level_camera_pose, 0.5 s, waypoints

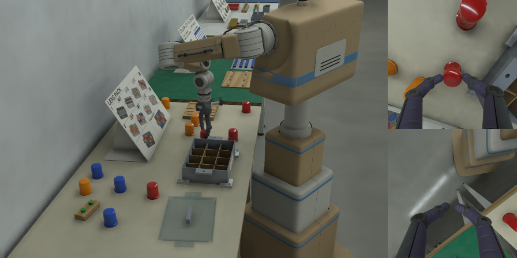R 457 837 1996, -1 100 -1, -86 -1 -50, 8, tips 0 -13 146, 0 12 146. L 14 880 1673, 0 100 1, 32 1 -95, 37, tips 0 27 146, 0 -26 147. Base. Camera 933, -2 46 89, 100 4 0
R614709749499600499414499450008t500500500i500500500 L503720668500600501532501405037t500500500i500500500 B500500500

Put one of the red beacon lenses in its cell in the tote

R614709749499600500414499450008 L504717668500600501532501405022t500497500i500503499
